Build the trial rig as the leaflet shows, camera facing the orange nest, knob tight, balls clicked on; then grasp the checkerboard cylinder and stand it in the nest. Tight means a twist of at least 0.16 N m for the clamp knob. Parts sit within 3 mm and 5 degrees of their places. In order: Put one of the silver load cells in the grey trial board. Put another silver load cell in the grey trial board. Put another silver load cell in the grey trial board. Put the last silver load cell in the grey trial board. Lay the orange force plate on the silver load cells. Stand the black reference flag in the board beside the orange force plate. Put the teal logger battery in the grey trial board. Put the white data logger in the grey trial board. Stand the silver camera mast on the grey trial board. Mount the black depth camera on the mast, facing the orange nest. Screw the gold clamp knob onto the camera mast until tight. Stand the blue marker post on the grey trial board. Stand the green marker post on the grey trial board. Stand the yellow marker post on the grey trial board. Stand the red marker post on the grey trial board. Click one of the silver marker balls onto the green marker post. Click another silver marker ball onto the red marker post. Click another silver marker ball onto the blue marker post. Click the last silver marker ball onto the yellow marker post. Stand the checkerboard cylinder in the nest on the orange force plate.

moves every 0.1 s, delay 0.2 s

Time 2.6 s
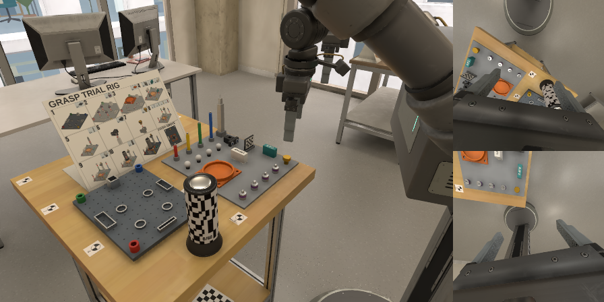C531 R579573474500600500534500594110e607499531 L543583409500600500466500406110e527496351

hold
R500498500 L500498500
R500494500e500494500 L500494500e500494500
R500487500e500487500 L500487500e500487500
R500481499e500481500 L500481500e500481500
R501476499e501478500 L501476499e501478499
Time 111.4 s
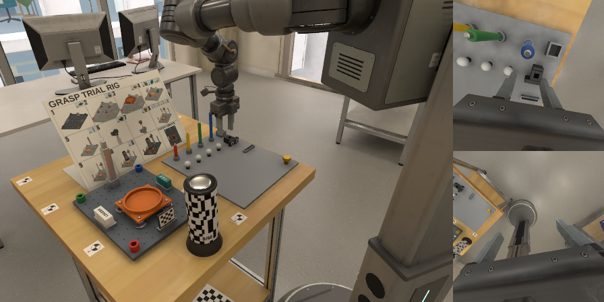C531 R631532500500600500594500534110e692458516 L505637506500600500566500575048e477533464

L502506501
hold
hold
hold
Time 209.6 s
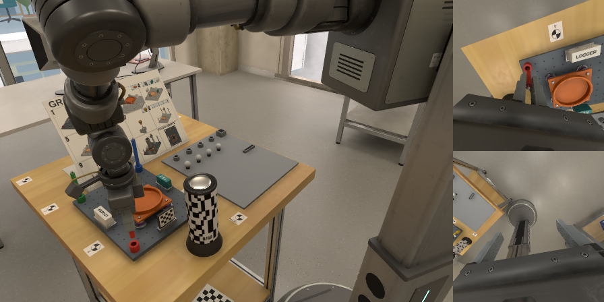C531 R631532500500600500594500534110e692458516 L449630378500600500468500595011e468512344

L501502500
hold
hold
hold
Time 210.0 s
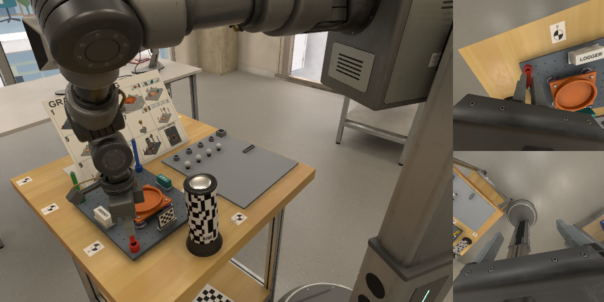C531 R631532500500600500594500534110e692458516 L449633378500600500468500595011e467513345

L500504500
L500508500e498505501
L500507500
L500504500
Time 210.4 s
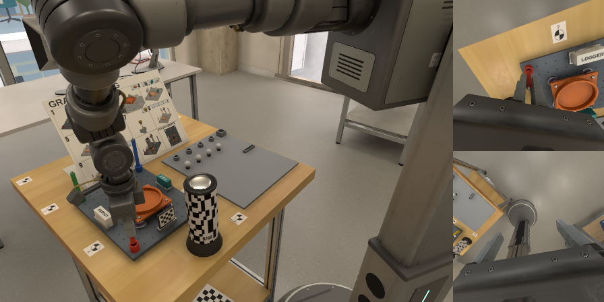C531 R631532500500600500594500534110e692458516 L449634377500600500468500595011e467514345

L501502500
hold
hold
hold
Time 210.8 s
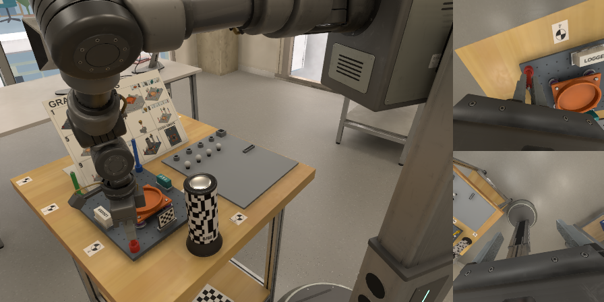C531 R631532500500600500594500534110e692458516 L449636377500600500468500595011e466515346

L500504500
L500508500e495500508
L500509500e493499510
L500508500e493499510
L500505500e495499508
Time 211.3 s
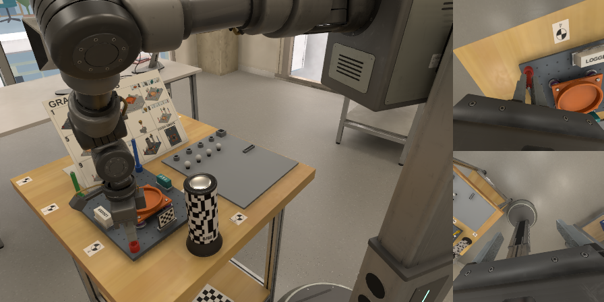C531 R631532500500600500594500534110e692458516 L449637377500600500468500595011e465515348

L500503500e496498506
Le497499504
hold
hold
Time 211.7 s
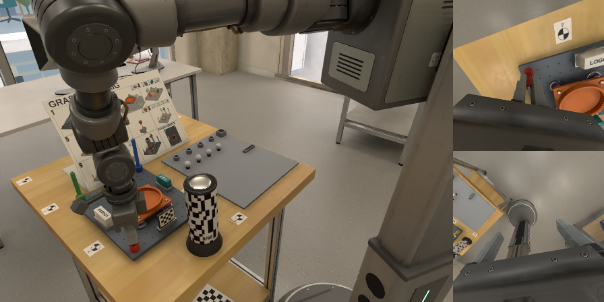C531 R631532500500600500594500534110e692458516 L449639377500600500468500595011e463515351

hold
L500502500500500500514
L500502500500500500513
hold
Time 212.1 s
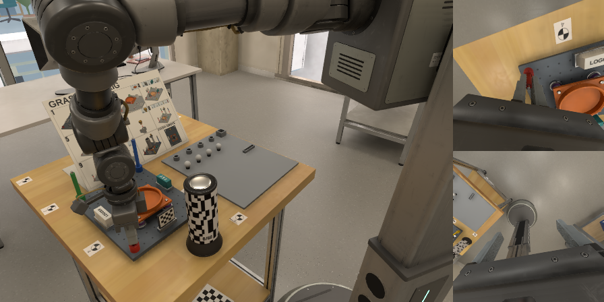C531 R631532500500600500594500534110e692458516 L449639377500600500468500595011e463515352

hold
hold
hold
hold
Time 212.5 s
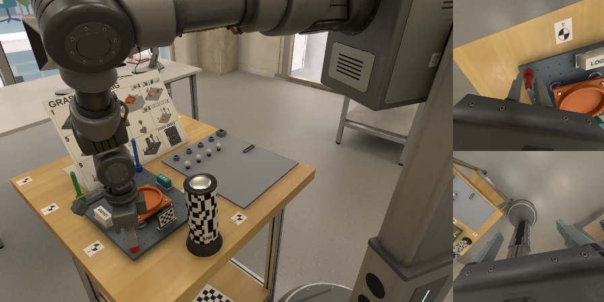C531 R631532500500600500594500534110e692458516 L449640377500600500468500595024e462515352

hold
L500491500
L500483500
L500477499
L502474502
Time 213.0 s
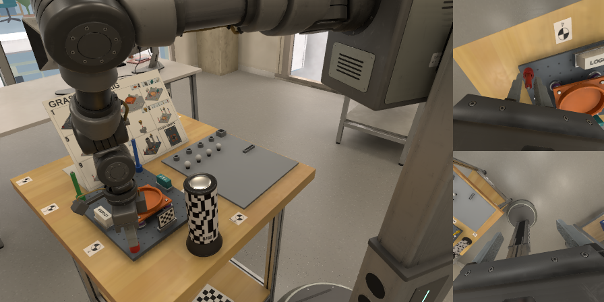C531 R631532500500600500594500534110e692458516 L449639378500600500468500595024e463514351

L504478511
L507485523
L511493538
L514499550500500500520
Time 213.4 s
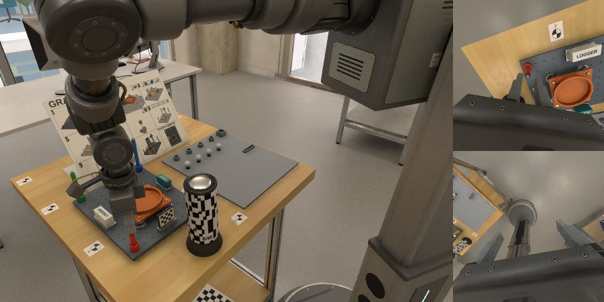C531 R631532500500600500594500534110e692458516 L450629379500600500468500595024e467510345

L516503556
L517504555
L517504555
L517505554
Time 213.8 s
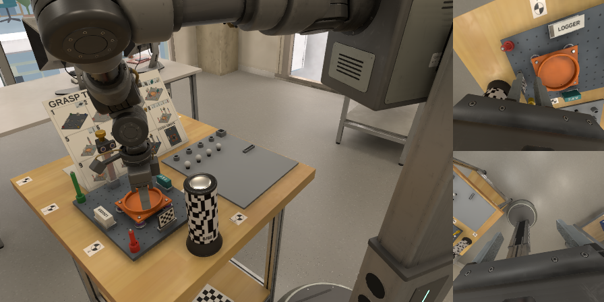C531 R631532500500600500594500534110e692458516 L455628398500600500468500595026e461513355

L517505555
L517505556
L516505555e490514557
L516505555e493511557
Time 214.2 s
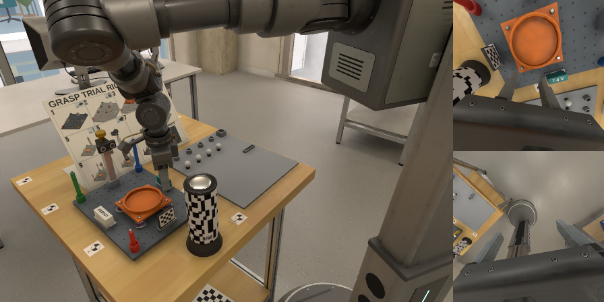C531 R631532500500600500594500534110e692458516 L463630421500600500468500595044e453520375

L516504555e497510559
L517505555
L517505554
L517506553
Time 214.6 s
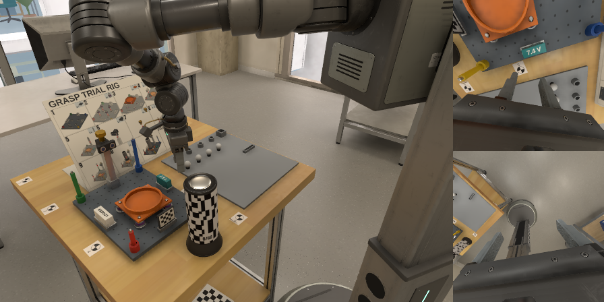C531 R631532500500600500594500534110e692458516 L471632447500600500468500595044e450527406

L515509549
L513512543
L509514530
L505514518
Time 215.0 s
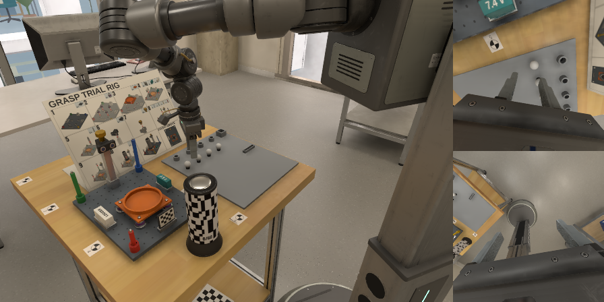C531 R631532500500600500594500534110e692458516 L477635467500600500468500595044e453530422

L502510508
L501506502
hold
hold
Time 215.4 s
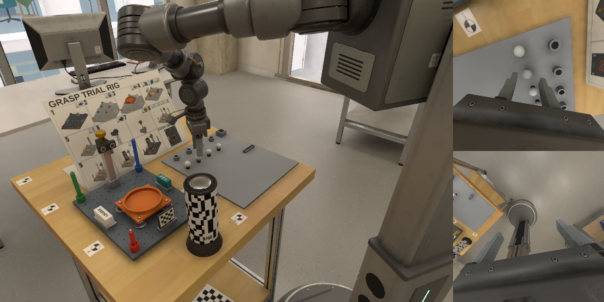C531 R631532500500600500594500534110e692458516 L479640476500600500468500595044e457535432

hold
L500506499
L500512497
L500515497
